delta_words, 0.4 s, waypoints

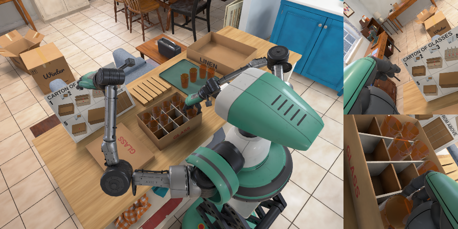R 62 940 828, 1 100 0, -99 1 13, 35, tips 15 12 125, 15 79 126, 7 45 63, -10 42 56, -22 41 51. L -315 574 626, -21 96 17, 76 27 -58, 96, tips 15 12 123, 21 -106 124, 4 -106 125, -13 -107 122, -28 -104 102. Base. Camera 1029, -4 75 66, 100 5 0

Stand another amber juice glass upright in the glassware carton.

R right 1 up 12 tipaway 0 open 5t500496500i500503500m500500500r500500500l501499501 L right 0t500500500 B500500500
